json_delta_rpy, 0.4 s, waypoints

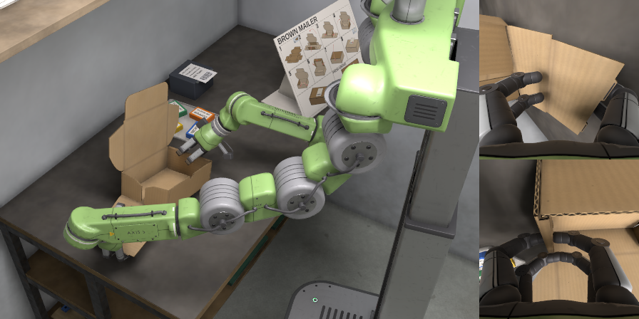R 578 -53 66, 65 21 -73, 10 93 36, 4, tips 18 -23 131, 18 -3 129, -18 5 132, -18 -4 132. L 611 253 45, 1 -65 -76, -1 76 -65, 46, tips 18 31 130, 18 -31 130, -18 -31 130, -18 30 131. Base. Camera 11 1127 1202, 24 -71 -66, -95 -32 0

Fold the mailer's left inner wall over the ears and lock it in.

{"right": {"position": {"x": 0.3, "y": 6.7, "z": -3.2}, "rotation": {"roll": -14.4, "pitch": 2.0, "yaw": -0.2}, "grip": 0.00, "thumb": {"thumb_x": 0.3, "thumb_y": 14.9, "thumb_z": -8.8}, "index": {"index_x": -5.0, "index_y": -18.8, "index_z": -17.6}, "middle": {"middle_x": 0.0, "middle_y": -25.9, "middle_z": -20.0}, "ring": {"ring_x": 0.0, "ring_y": 25.1, "ring_z": -20.0}}, "left": {"position": {"x": -0.8, "y": -12.2, "z": 10.6}, "rotation": {"roll": 3.9, "pitch": 0.1, "yaw": -6.9}, "thumb": {"thumb_x": 0.0, "thumb_y": -0.1, "thumb_z": 0.0}, "index": {"index_x": 0.0, "index_y": -0.3, "index_z": 0.1}, "middle": {"middle_x": 0.0, "middle_y": -0.2, "middle_z": 0.0}, "ring": {"ring_x": 0.0, "ring_y": 0.2, "ring_z": 0.1}}, "base": {"forward": 0.1, "left": -0.2, "turn_left": 0.0}}
